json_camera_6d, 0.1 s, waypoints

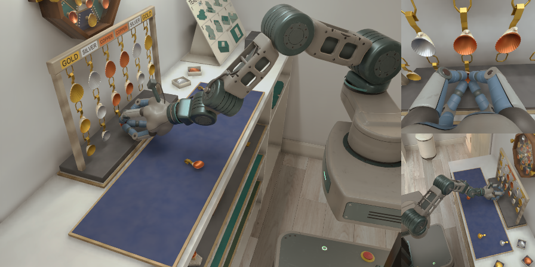R -216 -35 1044, -87 11 48, 49 26 83, 11, tips 0 -16 157, 15 0 156, 0 14 157, -15 0 157. Base. Camera 631, -2 -82 -57
{"arm": {"position": [-0.216, -0.035, 1.044], "rotation": [0.030, -0.959, 0.283, 0.492, 0.260, 0.831], "gripper": 0.011, "thumb": [0.000, -0.016, 0.157], "index": [0.015, 0.000, 0.156], "middle": [0.000, 0.014, 0.157], "ring": [-0.015, 0.000, 0.157]}, "base": [0.000, 0.000, 0.000]}

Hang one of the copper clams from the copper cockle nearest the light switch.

{"arm": {"position": [-0.216, -0.035, 1.044], "rotation": [0.022, -0.958, 0.284, 0.493, 0.258, 0.831], "gripper": 0.000, "thumb": [0.000, -0.010, 0.155], "index": [0.009, 0.000, 0.153], "middle": [0.000, 0.007, 0.153], "ring": [-0.008, 0.000, 0.154]}, "base": [0.000, 0.000, -0.001]}
